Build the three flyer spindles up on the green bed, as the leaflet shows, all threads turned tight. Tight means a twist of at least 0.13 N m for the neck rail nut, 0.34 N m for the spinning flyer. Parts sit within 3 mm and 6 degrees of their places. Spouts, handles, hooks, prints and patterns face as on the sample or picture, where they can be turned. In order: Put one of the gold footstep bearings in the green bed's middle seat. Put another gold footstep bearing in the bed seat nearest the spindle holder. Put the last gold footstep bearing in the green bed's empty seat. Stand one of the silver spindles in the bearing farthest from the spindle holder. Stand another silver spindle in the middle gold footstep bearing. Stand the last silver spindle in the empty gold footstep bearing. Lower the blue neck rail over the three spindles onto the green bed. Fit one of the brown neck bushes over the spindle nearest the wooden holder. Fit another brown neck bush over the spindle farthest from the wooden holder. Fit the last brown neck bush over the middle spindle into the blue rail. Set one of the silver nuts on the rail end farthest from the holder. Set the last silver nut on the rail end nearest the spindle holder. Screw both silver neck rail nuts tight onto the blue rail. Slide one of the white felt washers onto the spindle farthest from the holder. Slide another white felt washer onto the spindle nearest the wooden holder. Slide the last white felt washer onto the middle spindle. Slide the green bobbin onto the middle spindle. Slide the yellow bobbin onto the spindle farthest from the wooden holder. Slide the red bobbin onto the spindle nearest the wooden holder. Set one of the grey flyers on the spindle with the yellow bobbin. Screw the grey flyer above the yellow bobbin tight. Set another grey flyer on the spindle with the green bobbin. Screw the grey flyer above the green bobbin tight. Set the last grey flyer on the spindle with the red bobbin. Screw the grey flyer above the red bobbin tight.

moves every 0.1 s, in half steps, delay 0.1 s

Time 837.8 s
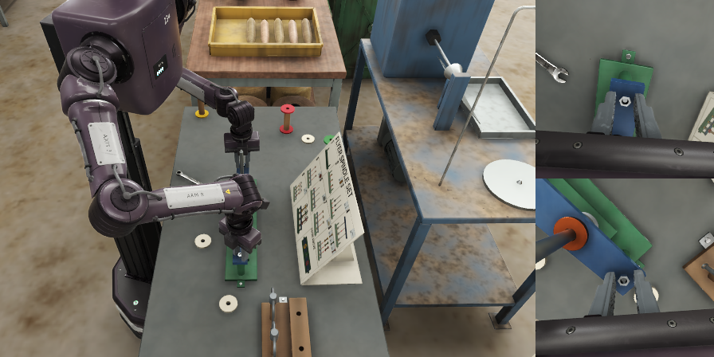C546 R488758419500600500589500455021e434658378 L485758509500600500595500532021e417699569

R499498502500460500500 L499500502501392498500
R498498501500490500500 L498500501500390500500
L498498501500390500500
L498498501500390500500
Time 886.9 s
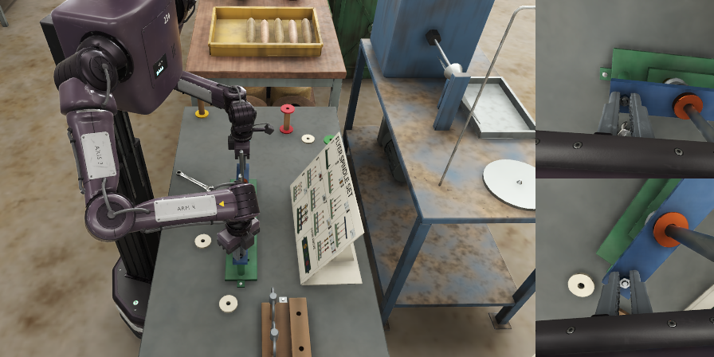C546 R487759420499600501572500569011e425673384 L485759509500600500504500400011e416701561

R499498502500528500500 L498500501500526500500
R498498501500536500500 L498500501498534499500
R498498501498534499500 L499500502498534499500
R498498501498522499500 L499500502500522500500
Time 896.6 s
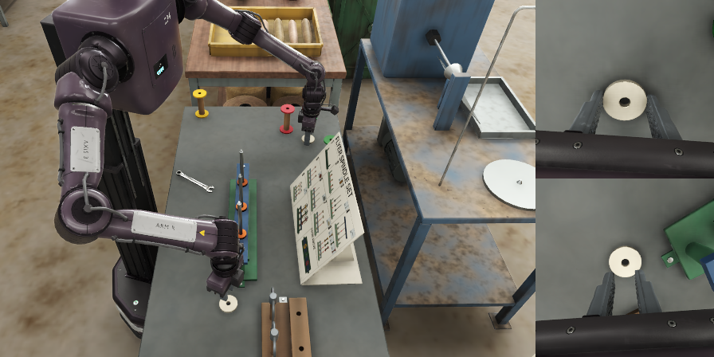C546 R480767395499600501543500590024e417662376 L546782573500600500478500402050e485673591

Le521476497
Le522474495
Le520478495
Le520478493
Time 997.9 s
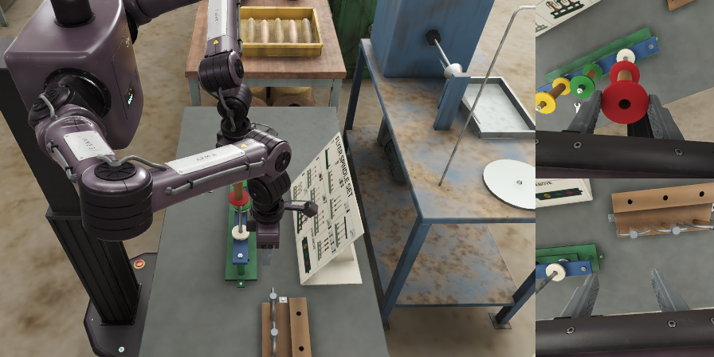C546 R505707389500600500502500400062e451614345 L487697438500600500454500411053e476603507

L497522503
L497532503
L498546501
L498564501
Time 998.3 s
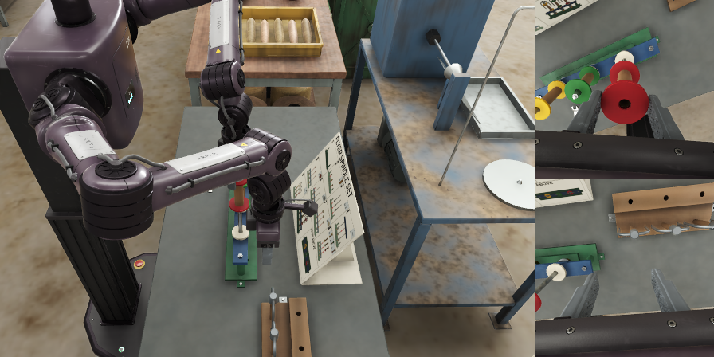C546 R505707389500600500502500400062e451614345 L487704438500600500454500411053e477607506

L498578501
L498582501e506542479
L497578503e504544478
L497562503e503538482
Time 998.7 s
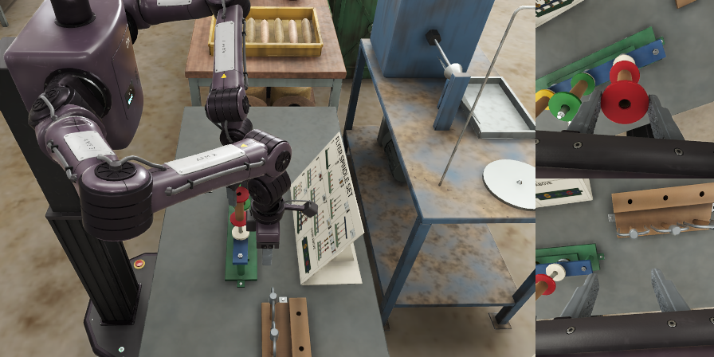C546 R505707389500600500502500400062e451614345 L487721438500600500454500411053e479617502

L497546503e502532486
L498528501
L498518501
hold
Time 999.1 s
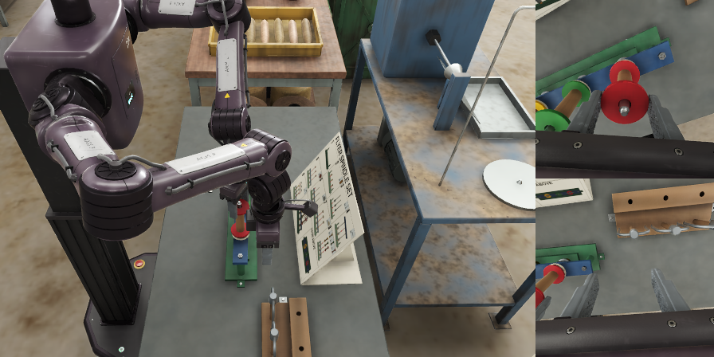C546 R505707389500600500502500400062e451614345 L487731438500600500454500411053e479622501

L497500503
L497500503
hold
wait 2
L498498501501500498513
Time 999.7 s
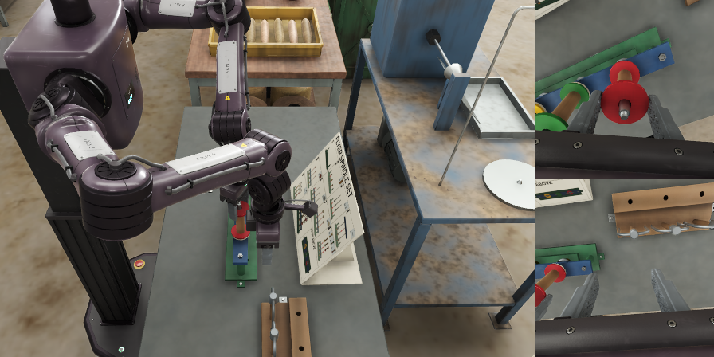C546 R505707389500600500502500400062e451614345 L487731438500600500454500411053e479622501

hold
L498498501
hold
hold
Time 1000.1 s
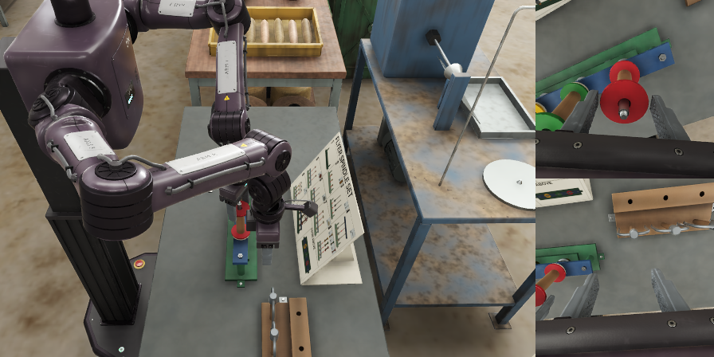C546 R505707389500600500502500400062e451614345 L487731438501600500454500411066e479622500

hold
R498500501500498500473 L498496501
R498506501500490500500 L498484501
R500516500500478500500 L498468501
R501530496500460500500 L501442498
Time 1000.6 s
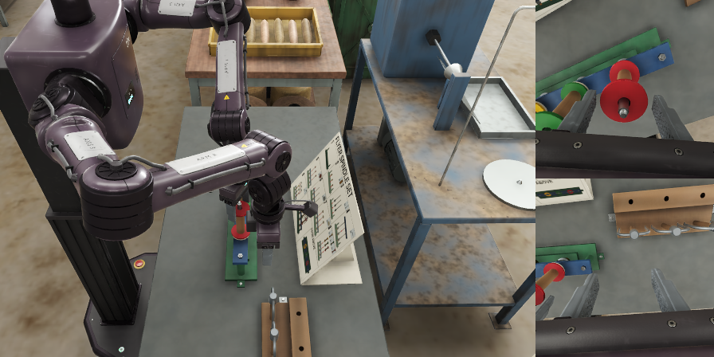C546 R505708389500600500508500400051e452614345 L487729438501600500454500411066e479620501

R503546495500442500500 L503418495
R506554493501430498500 L504400491
R506558491501424498500e515528506 L504396493
R506558491500422500500e517540506 L496402507
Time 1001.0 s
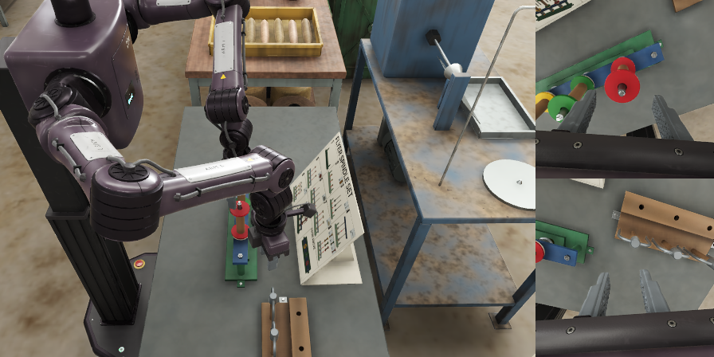C546 R507719387500600500551500414035e454618346 L488711436501600500454500411066e477608504

R506560493500422500500e515536506 L483416525
R506558493501422498500e516532510 L467448549
R506558493501422498500e516530510 L452484572e499484566
R505554495501426498500 L445514585e502498571
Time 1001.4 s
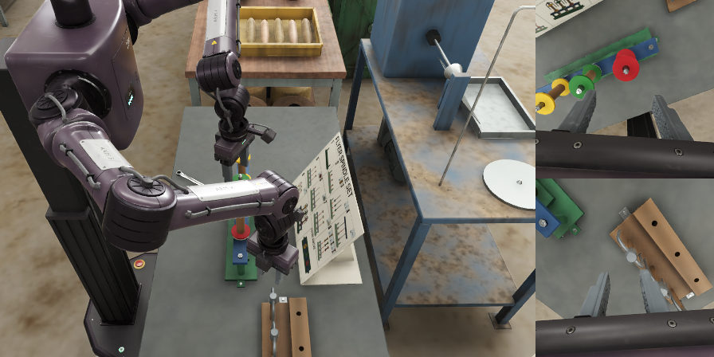C546 R509733385500600500590501457035e458626348 L483696443501600500454500411066e476601515

R505548495501434498500e517524515 L443534584e505512569
R503536495500450500500e510526509 L441548582e504522563
R499522496500470500500 L444554579e502524556
R499510498501486498500 L447558577500500500500
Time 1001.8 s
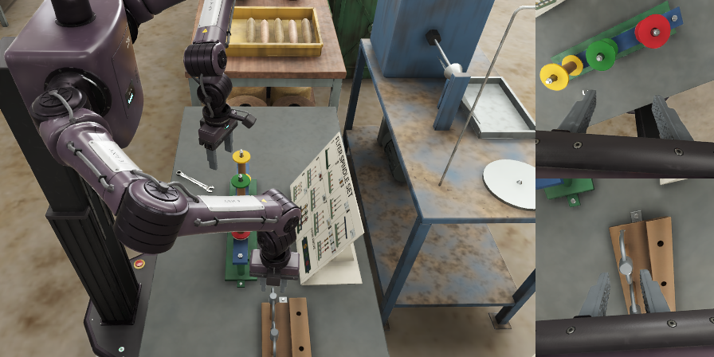C546 R510743384499600500600501499035e460630350 L471704461501600500454500411066e476605530

L449560576497500497500
R498498501498500499500 L456566575496500491500
R497496503 L462572573493498486500
L470576567489498479500
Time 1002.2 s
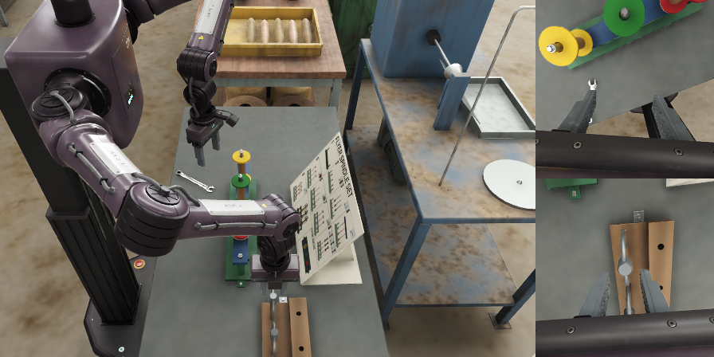C546 R510744383500600500600500503035e460630350 L462719477506600497454500411066e476613542

L479576558486498474500e479586579
L488570545485498471500e458602597
L495564536485498471500e434594609
L499550527488498474500e430566595
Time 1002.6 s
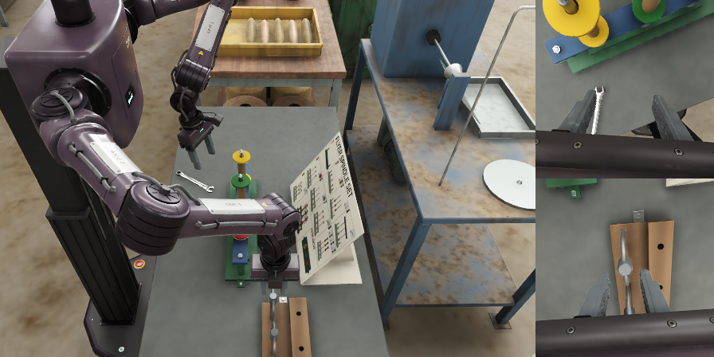C546 R510743383500600500600500503035e460630350 L458733488522597488456499410066e471628555

L504532518491498479500e442534563
L506524510492500481500e461516539
L506522502492500483500e453532539
L507522504492500483500e429554550
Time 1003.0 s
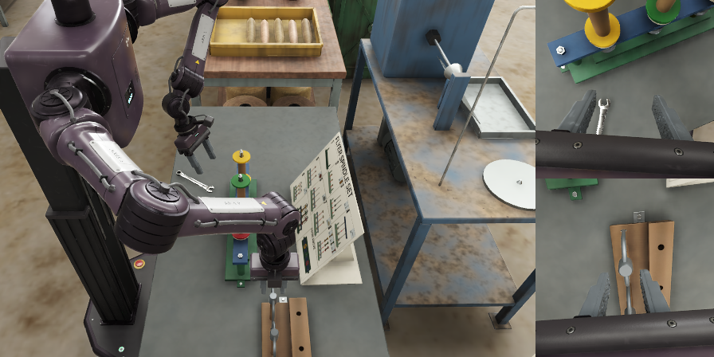C546 R510743384500600500600500503035e460630350 L458743492538591481457500410066e456641573

L512524511490498481500e425564540
L513526514490498477500e448562517
L514528510490500475500e472558497
L517532506487500472500e479560486
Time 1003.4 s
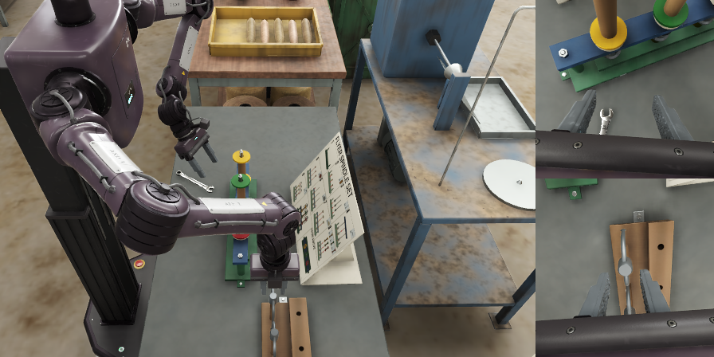C546 R510743384500600500600500503035e460630350 L460749495550584477458500409066e445654578

L522536504484498467500e469570484
L522536502483498462500e459574481
L523536500483498461500e457574476
L523534498483498462500e455568474
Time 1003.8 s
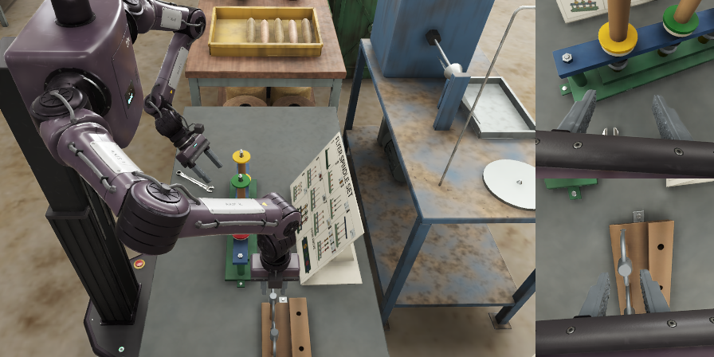C546 R510743384500600500600500503035e460630350 L464757496568566470460500409066e436670574

L523532498483498462500e454564469
L521528497486498465500e457558466
L519524497487498472500e461550467
L516518496490498477500e466542471
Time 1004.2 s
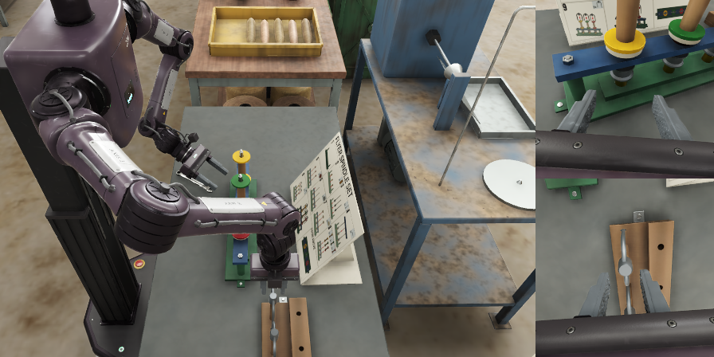C546 R510743384500600500600500503035e460630350 L469764496583543465461500408066e427682567

L511514497493500480500e468534471
L511514499492500481500e468530471
L510514501492498483500e469530469
L504510499495498488500e479522478
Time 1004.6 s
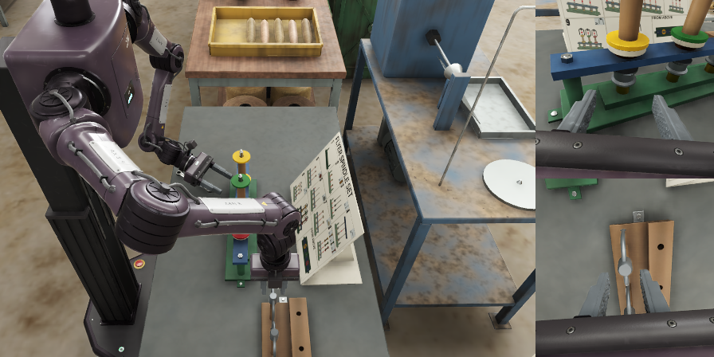C546 R510743384500600500600500503035e460630350 L473768495589527463461500408066e419690560

Le492508492
hold
hold
hold
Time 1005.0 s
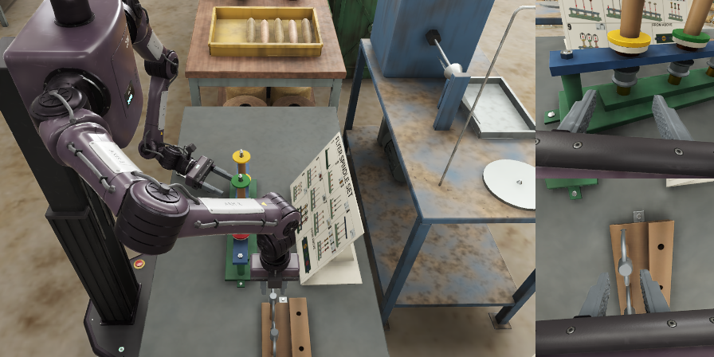C546 R510743384500600500600500503035e460630350 L473769495590524463462500408066e418691559

hold
hold
L500500500
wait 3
R499508502
R499520502
